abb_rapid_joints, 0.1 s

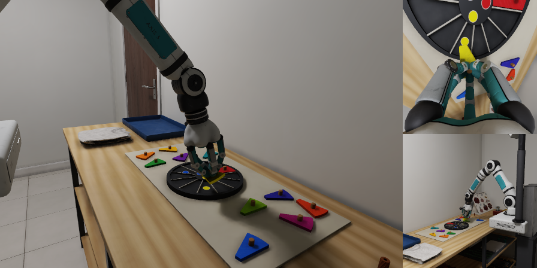R joints 9 28 111 -7 26 61, 611 -100 94, 24 -9 -97, 42 -89 19, 8, tips 0 -13 147, 11 -4 147, 6 9 147, -7 9 147, -12 -4 147. Torso joints 680. Base. Camera 244 -625 386, 52 81 -28, 85 -53 3
MoveAbsJ [9.1,28.3,111.1,-6.7,25.9,60.6], vmax, fine, tool0;
g_MoveTo 7.5;
Set_thumb [0.0,-12.7,146.8];
Set_index [11.0,-3.9,146.9];
Set_middle [6.5,8.9,147.2];
Set_ring [-7.1,9.2,147.0];
Set_little [-12.0,-3.8,146.9];
Set_torso [680.1];
Set_base [0.0,0.0,0.0];

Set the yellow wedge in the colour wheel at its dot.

MoveAbsJ [7.8,32.7,104.2,-5.3,35.7,77.7], vmax, fine, tool0;
g_MoveTo 0.0;
Set_thumb [0.0,-6.5,143.7];
Set_index [2.0,-1.6,141.9];
Set_middle [1.3,0.8,142.0];
Set_ring [-1.4,2.1,142.1];
Set_little [-3.3,-0.8,142.1];
Set_base [-0.1,0.0,0.0];
